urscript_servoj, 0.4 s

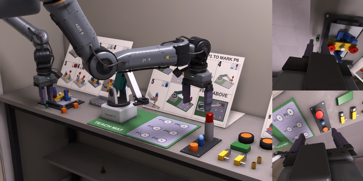R joints 21 6 16 74 -5 -96 -12, 538 -385 163, 0 0 -100, 0 -100 0, 94. L joints 32 58 -82 96 -48 -31 -148, 301 333 44, 0 1 -100, 99 15 0, 30. Torso joints 607. Base. Camera -559 -1399 732, 59 74 -33, 77 -63 -3
servoj([0.3666, 0.0985, 0.2744, 1.2922, -0.0867, -1.6717, -0.2046]) # right
rq_move(0) # right
servoj([0.5657, 1.0152, -1.4240, 1.6827, -0.8341, -0.5444, -2.5768]) # left
rq_move(175) # left
set_torso([0.607])
set_base([0.000, 0.000, 0.0000])

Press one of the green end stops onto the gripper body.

rq_move(191) # left
set_base([0.000, 0.000, 0.0004])
